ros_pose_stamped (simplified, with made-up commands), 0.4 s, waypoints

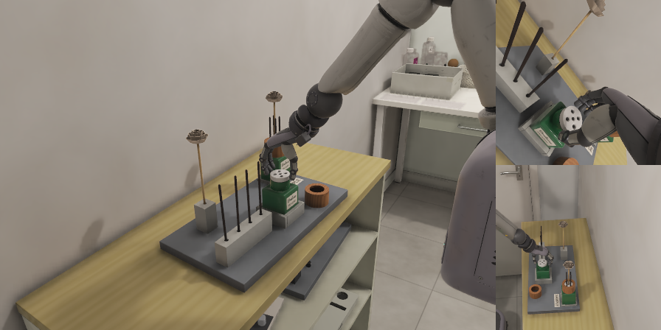R 508 -128 136, 0 0 -100, 100 7 0, 49, tips 12 8 104, 18 70 105, 3 70 105, -10 71 102. Base. Camera 40 543 548, 58 -69 -43, -78 -62 -5
pose: {position: {x: 0.5077, y: -0.1285, z: 0.1360}, orientation: {x: 0.682, y: 0.731, z: -0.001, w: 0.000}}
gripper: {position: 0.0493}
thumb: {thumb_x: 0.0121, thumb_y: 0.0080, thumb_z: 0.1044}
index: {index_x: 0.0182, index_y: 0.0701, index_z: 0.1052}
middle: {middle_x: 0.0035, middle_y: 0.0699, middle_z: 0.1051}
ring: {ring_x: -0.0104, ring_y: 0.0707, ring_z: 0.1023}
base: {forward: 0.0000, left: 0.0000, turn_left: 0.000}

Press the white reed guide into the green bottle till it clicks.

pose: {position: {x: 0.5081, y: -0.1282, z: 0.1465}, orientation: {x: 0.682, y: 0.731, z: -0.001, w: 0.001}}
gripper: {position: 0.0497}
thumb: {thumb_x: 0.0121, thumb_y: 0.0083, thumb_z: 0.1045}
index: {index_x: 0.0181, index_y: 0.0703, index_z: 0.1052}
middle: {middle_x: 0.0035, middle_y: 0.0701, middle_z: 0.1051}
ring: {ring_x: -0.0104, ring_y: 0.0710, ring_z: 0.1023}
base: {forward: -0.0001, left: -0.0001, turn_left: 0.000}
